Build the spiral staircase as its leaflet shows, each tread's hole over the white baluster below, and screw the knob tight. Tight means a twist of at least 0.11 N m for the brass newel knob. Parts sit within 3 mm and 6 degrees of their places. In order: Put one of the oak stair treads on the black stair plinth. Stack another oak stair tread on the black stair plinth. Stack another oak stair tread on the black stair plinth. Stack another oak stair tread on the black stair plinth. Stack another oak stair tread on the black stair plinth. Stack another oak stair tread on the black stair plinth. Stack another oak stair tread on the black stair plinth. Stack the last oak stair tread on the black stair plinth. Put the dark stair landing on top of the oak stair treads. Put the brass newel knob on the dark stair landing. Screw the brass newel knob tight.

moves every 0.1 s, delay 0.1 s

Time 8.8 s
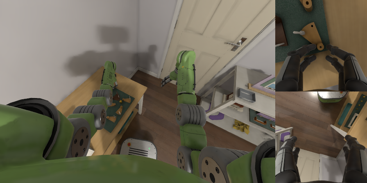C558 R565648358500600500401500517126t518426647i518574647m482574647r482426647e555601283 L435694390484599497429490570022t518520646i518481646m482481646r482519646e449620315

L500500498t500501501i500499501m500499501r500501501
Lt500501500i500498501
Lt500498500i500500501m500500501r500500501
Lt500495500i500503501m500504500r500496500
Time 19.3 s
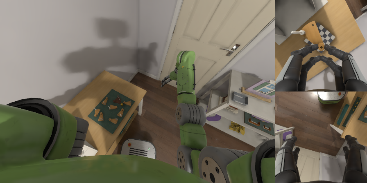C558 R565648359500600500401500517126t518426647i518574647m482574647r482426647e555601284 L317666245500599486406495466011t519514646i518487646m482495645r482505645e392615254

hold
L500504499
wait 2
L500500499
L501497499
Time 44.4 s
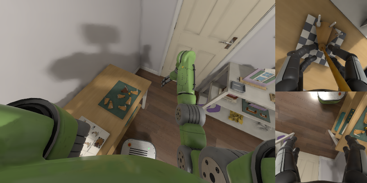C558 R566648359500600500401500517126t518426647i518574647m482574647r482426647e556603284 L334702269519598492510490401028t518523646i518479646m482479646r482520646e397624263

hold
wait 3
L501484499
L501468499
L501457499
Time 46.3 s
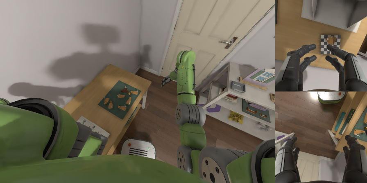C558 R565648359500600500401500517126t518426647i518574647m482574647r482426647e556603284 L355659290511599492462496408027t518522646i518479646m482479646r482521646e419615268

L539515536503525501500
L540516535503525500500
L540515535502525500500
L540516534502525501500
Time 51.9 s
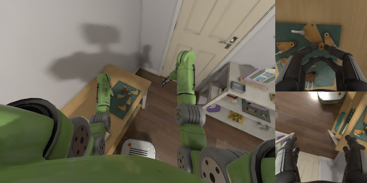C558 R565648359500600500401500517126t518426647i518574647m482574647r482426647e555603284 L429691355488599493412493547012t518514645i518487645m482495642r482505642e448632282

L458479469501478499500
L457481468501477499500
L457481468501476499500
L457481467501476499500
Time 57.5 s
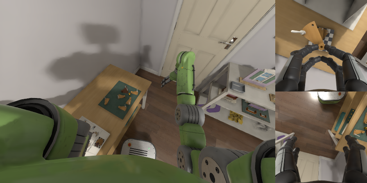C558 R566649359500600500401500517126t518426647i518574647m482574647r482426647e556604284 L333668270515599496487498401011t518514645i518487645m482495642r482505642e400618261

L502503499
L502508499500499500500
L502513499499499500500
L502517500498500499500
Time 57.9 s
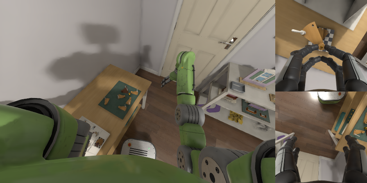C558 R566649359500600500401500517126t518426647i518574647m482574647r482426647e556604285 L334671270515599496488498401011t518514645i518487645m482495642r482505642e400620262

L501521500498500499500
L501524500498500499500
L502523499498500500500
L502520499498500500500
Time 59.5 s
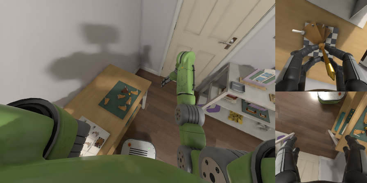C558 R566649359500600500401500517126t518426647i518574647m482574647r482426647e556604285 L334691270517598491484494402011t518515646i518487645m482495642r482505642e399625263

hold
L501505499
L501511499
L501513499500500500500
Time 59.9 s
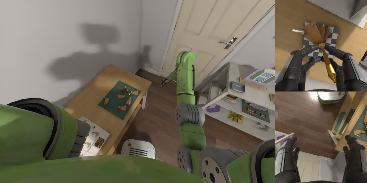C558 R566649359500600500401500517126t518426647i518574647m482574647r482426647e556604284 L334693270517598491484494402012t518515646i518487645m482495642r482505642e399625263

L501511499
L501509499
L501507499t500487495i500519491m500512494r500488494
Lt500496498i500507497m500504498r500496498
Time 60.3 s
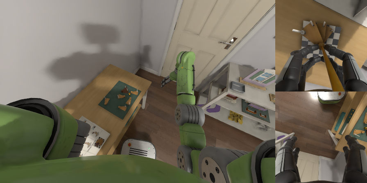C558 R566649359500600500401500517126t518426647i518574647m482574647r482426647e556604284 L334698270517598491484493402012t518515646i518487645m482495642r482505642e398625263

Lt500501500i500499500m500499500r500501500
Lt500501500m500499500r500501500
Lt500501500i500498500m500498500r500502500
R500499499 Lt500502500i500498500m500498500r500502500
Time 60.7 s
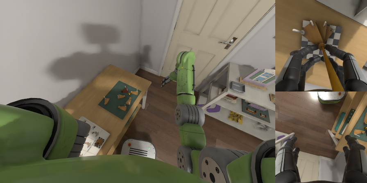C558 R566649359500600500401500517126t518426647i518574647m482574647r482426647e556604284 L333698270517598491484494402015t518517646i518486645m482493643r482507643e398625263

Lt500504500i500495501m500497500r500503500
Li500495501m500497500
Lt500501500i500495501r500502500
Lt500499500i500495501
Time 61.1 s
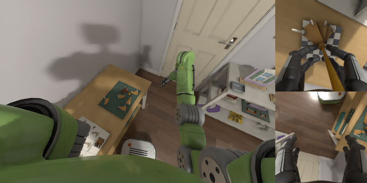C558 R566649359500600500401500517126t518426647i518574647m482574647r482426647e556604284 L334698270517598491484494402021t518521646i518484645m482490643r482510643e398625263

Lt500498500
hold
Li500497501
hold
Li500498501
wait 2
L501484499i500499501
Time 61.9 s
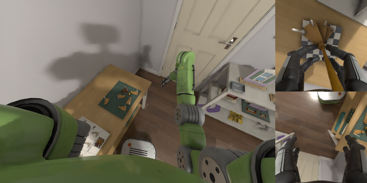C558 R566649359500600500401500517126t518426647i518574647m482574647r482426647e556604284 L334698270517598491484494402022t518519646i518481645m482489643r482511643e398625263

L501468499
L501456499t500501500m500495502r500506502
L501450499t500502500m500492503r500508503
L501446499m500491503r500509503
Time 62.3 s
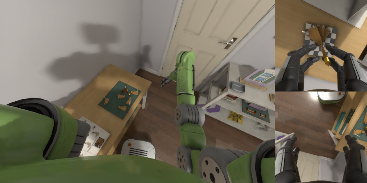C558 R566649359500600500401500517126t518426647i518574647m482574647r482426647e556604284 L334682270516598491484494402024t518520646i518479646m482486644r482515644e400623263

L502446501500501499500i500499500r500506502
L505449510501506499500m500496501r500504501
L509455521503513498500
L516473535505520498500
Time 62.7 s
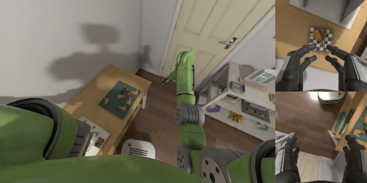C558 R566649359500600500401500517126t518426647i518574647m482574647r482426647e556604285 L336661275516598492475496403026t518521646i518479646m482480646r482521646e400613265

L521488546506527498500
L525499550507530498500
L527502549507530499500
L531505545508531499500
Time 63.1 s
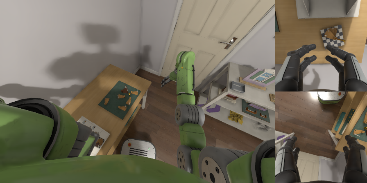C558 R566649359500600500401500517126t518426647i518574647m482574647r482426647e556604284 L345659295514599494437504422026t518521646i518479646m482479646r482521646e407612271

L535506541508532499500
L540508536507532500500
L543510533507532501500
L544511531507532500500
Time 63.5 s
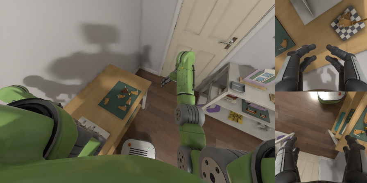C558 R566649359500600500401500517126t518426647i518574647m482574647r482426647e556604284 L362662312512599498408510461026t518521646i518479646m482479646r482521646e419617274

L544511531507532500500
L545511530507532501500
L545511529507532502500
L545511528507533502500
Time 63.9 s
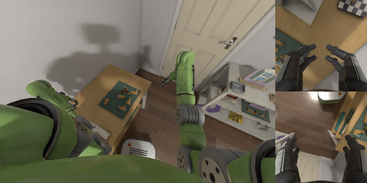C558 R565649359500600500401500517126t518426647i518574647m482574647r482426647e556604284 L378667324510599502401510503026t518521646i518479646m482479646r482521646e427622274

L544511528506532502500
L544511528506532502500
L544511527506532503500
L544511526506533503500
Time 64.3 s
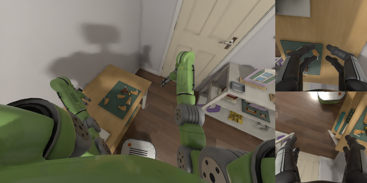C558 R565649359500600500401500517126t518426647i518574647m482574647r482426647e556604284 L399673339508600506417503556026t518521646i518479646m482479646r482521646e438627273

L543511526506533503500
L542512525506532504500
L542512525506532504500
L541511525505532504500
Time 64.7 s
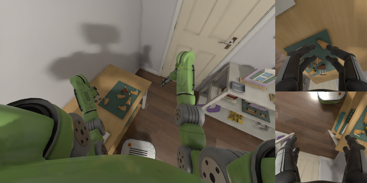C558 R565649359500600500401500517126t518426647i518574647m482574647r482426647e556604284 L415678348506599510448495585026t518521646i518479646m482479646r482521646e443630273

L541512525505532505500
L541513524505532505500
L541513522505532505500
L543514517505531506500
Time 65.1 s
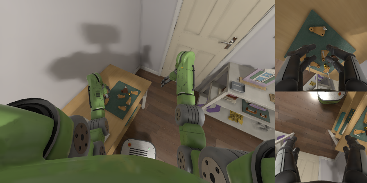C558 R565649359500600500401500517126t518426647i518574647m482574647r482426647e556604284 L435684361504599514501486599026t518521646i518479646m482479646r482521646e448632277

L545514513505530506500
L546514508504529506500
L545515504504528506500
L541514503504526505500
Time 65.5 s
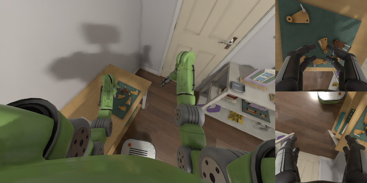C558 R565649359500600500401500517126t518426647i518574647m482574647r482426647e555604284 L452690365502598517540484590026t518521646i518479646m482479646r482521646e451633277

L536513502503522505500
L528511502502517504500
L519509501501512502500
L509505500
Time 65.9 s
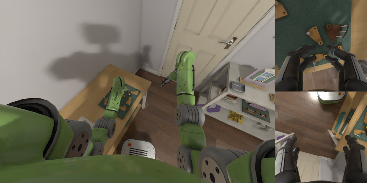C558 R565649359500600500401500517126t518426647i518574647m482574647r482426647e555604284 L467696366500598520567485573026t518521646i518479646m482479646r482521646e455634277

L502501500501501500500
hold
hold
hold
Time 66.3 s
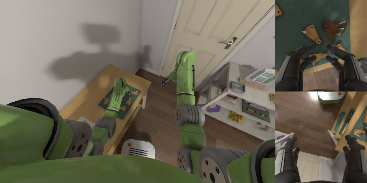C558 R565649359500600500401500517126t518426647i518574647m482574647r482426647e555604284 L468696367500598521568485572026t518521646i518479646m482479646r482521646e456634277

hold
hold
L499500499
hold
L499499499
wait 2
L500507501499501501500
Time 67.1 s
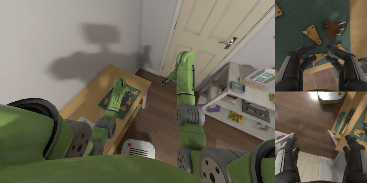C558 R565649359500600500401500517126t518426647i518574647m482574647r482426647e555604284 L468696367501598521568484572026t518521646i518479646m482479646r482521646e456634277

L499516502497502502500
L499522501498502502500
L500525500
L500523499
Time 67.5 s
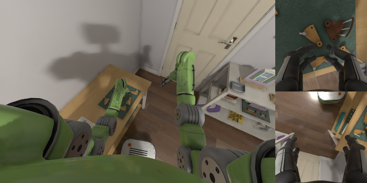C558 R565649359500600500401500517126t518426647i518574647m482574647r482426647e555604284 L467705367499598518570488571026t518521646i518479646m482479646r482521646e456635280

L500518499t500499500i500502500m500501500r500499500
L500513499t500497500i500506499m500505499r500494499
L500509498t500499500i500502500m500501500r500499500
L500504498t500496499i500506498m500506498r500494498
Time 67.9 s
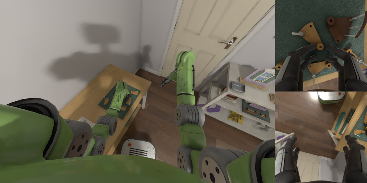C558 R565649359500600500401500517126t518426647i518574647m482574647r482426647e555604284 L467711367499598518570488571022t518519646i518481646m482481646r482519646e456636281

Lt500501500i500499500m500499501r500502500
L500501499t500501501i500498501m500498502r500502501
Lt500500501i500500501m500499502r500500501
Lt500497501i500503501m500502502r500497501
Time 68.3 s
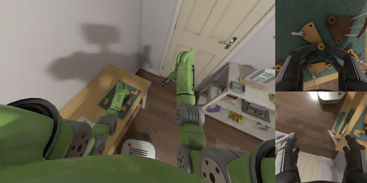C558 R565649359500600500401500517126t518426647i518574647m482574647r482426647e555604284 L467712368499598518570488571022t518519646i518482646m482482646r482519646e456636281

Lt500495500i500505500m500503501r500495500
Lt500495500i500505500m500504501r500495500
Li500502500m500505500r500495500
Lt501500500i500500499m500505500r500495500
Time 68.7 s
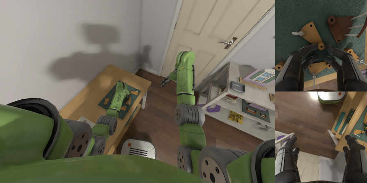C558 R565649359500600500401500517126t518426647i518574647m482574647r482426647e556604285 L467712368499598518570488571015t518516647i518484647m482484647r482513647e456636281

Li500500499m500506500r500495500
Lr500495500
Lr500495500
Lm500507499r500495500
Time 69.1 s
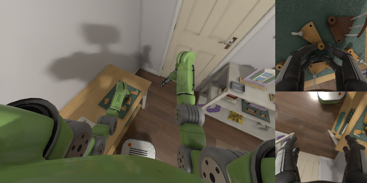C558 R565649359500600500401500517126t518426647i518574647m482574647r482426647e556604285 L467711368499598518570488570017t519516647i518484646m482484647r482508647e456636282

hold
hold
Lm500506500
hold
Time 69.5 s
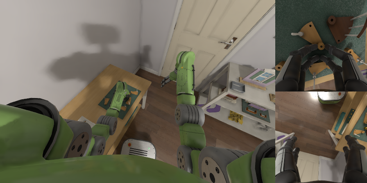C558 R565649359500600500401500517126t518426647i518574647m482574647r482426647e556604284 L467712368499598518570488571016t519516647i518484646m482488647r482505647e456636281

Lm500505500
Lm500506499
Lt499498499m500503499r500499499
Lt499491496i500511496m500512494r500489494
Lt500484493i500521491m500522489r500479488
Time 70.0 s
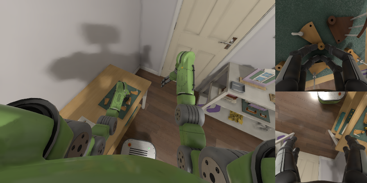C558 R565649359500600500401500517126t518426647i518574647m482574647r482426647e556604284 L467712368499598518570488570016t519516647i518484646m482490647r482505647e456636281

Lt500480491i500527487m500528485r500473484
Lm500526485
Lt500482492r500475485
Li500526487
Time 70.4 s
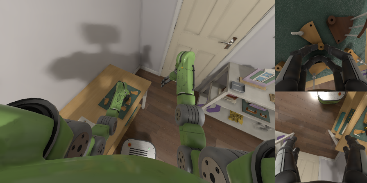C558 R565649359500600500401500517126t518426647i518574647m482574647r482426647e555604284 L467712367499598518570488571012t518513646i518485646m482492646r482502645e456636281

hold
hold
L500486499
L499470499500499500500
L496459497500496499500t500484493i500524489m500524488r500478487
